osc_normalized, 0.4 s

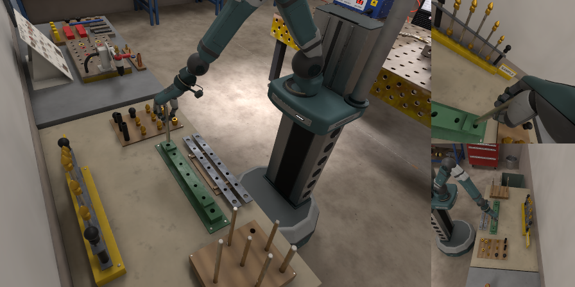R 559 -176 186, 3 -1 -100, 93 -37 3, 7, tips 15 33 124, 25 55 126, 6 56 125. Base. Camera 881 586 837, -43 -59 -69, -83 55 5

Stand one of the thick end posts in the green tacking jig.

[0.004, -0.037, -0.063, -0.011, -0.009, -0.003, 1.00, 0.000, 0.000, 0.000, 0.000, 0.000, 0.000, 0.000, 0.000, 0.000, 0.000, 0.000, 0.000]
